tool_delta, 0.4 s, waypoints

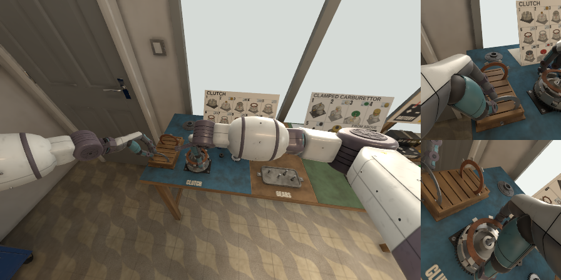R -65 559 436, 3 100 -7, -28 7 96, 74, tips 21 -6 153, 21 121 154, 9 56 79. L -291 537 438, 50 86 -1, -11 5 -99, 2, tips 21 -46 153, 30 -69 155, 6 -69 155. Base. Head 6 46. Camera 645, 0 72 70, 100 0 0

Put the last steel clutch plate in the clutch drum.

R500500500500500500508t500493500i500508499m500499504 L500500500500500500498t502483494i499514495m500507497 B500500500 E499500
